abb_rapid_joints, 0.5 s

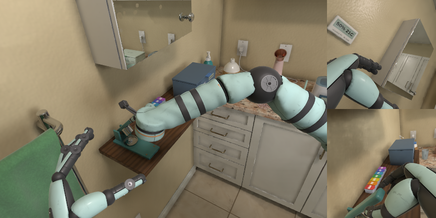R joints 135 23 -121 64 -128 99 -39, 685 -81 165, 81 0 -58, 0 -100 0, 26, tips 13 13 105, 12 66 106, 5 37 62. L joints 52 62 15 114 117 -50 81, 438 207 372, -3 -100 4, -91 1 -41, 81, tips 13 10 103, 18 -89 104, 3 -89 105. Torso joints 221. Camera 249 319 586, 51 -64 -57, -82 -56 -10
T_ROB_R: MoveAbsJ [134.8,23.4,-121.2,64.3,-128.5,98.6,-38.7], vmax, fine, tool0;
T_ROB_R: g_MoveTo 25.5;
T_ROB_R: Set_thumb [12.8,13.0,104.6];
T_ROB_R: Set_index [12.4,65.6,105.6];
T_ROB_R: Set_middle [4.8,36.7,62.0];
T_ROB_L: MoveAbsJ [51.8,62.3,14.9,114.5,117.2,-49.6,80.9], vmax, fine, tool0;
T_ROB_L: g_MoveTo 80.6;
T_ROB_L: Set_thumb [12.7,10.3,103.3];
T_ROB_L: Set_index [17.8,-89.0,104.3];
T_ROB_L: Set_middle [3.4,-89.5,105.3];
Set_torso [221.1];

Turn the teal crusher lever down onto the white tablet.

T_ROB_R: MoveAbsJ [134.8,23.4,-121.2,64.4,-128.5,98.6,-38.7], vmax, fine, tool0;
T_ROB_R: g_MoveTo 14.8;
T_ROB_R: Set_thumb [12.8,20.1,104.6];
T_ROB_R: Set_index [12.5,56.0,105.7];
T_ROB_R: Set_middle [4.8,36.9,62.1];
